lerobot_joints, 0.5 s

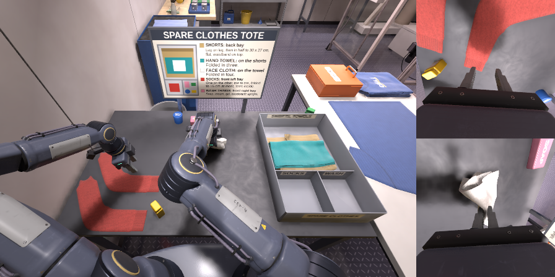R joints -54 91 -74 70 56 48 87, 632 -28 105, 36 -17 -92, 93 0 37, 8. L joints 52 42 48 100 -52 54 -56, 475 313 131, 9 -16 -98, 96 26 4, 45. Torso joints 572. Base. Head 0 49. Camera 52 3 783, 66 0 -75, 0 -100 0
{"right_j1.pos": -54.1, "right_j2.pos": 90.5, "right_j3.pos": -74.3, "right_j4.pos": 70.1, "right_j5.pos": 56.2, "right_j6.pos": 48.2, "right_j7.pos": 86.7, "right_grip.pos": 8, "left_j1.pos": 51.5, "left_j2.pos": 41.9, "left_j3.pos": 48.3, "left_j4.pos": 99.5, "left_j5.pos": -51.8, "left_j6.pos": 53.9, "left_j7.pos": -56.1, "left_grip.pos": 41, "t1.pos": 572.2, "forward.pos": 0.0, "left.pos": 0.0, "turn_left.pos": 0.0, "pan.pos": 0.0, "tilt.pos": 48.7}

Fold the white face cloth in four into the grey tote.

{"right_j1.pos": -60.9, "right_j2.pos": 92.1, "right_j3.pos": -70.5, "right_j4.pos": 83.1, "right_j5.pos": 63.8, "right_j6.pos": 34.5, "right_j7.pos": 81.4, "right_grip.pos": 5, "left_j1.pos": 51.5, "left_j2.pos": 41.9, "left_j3.pos": 48.3, "left_j4.pos": 99.5, "left_j5.pos": -51.8, "left_j6.pos": 53.9, "left_j7.pos": -56.1, "left_grip.pos": 41, "t1.pos": 572.4, "forward.pos": 0.0, "left.pos": 0.0, "turn_left.pos": 0.0, "pan.pos": 0.1, "tilt.pos": 48.6}
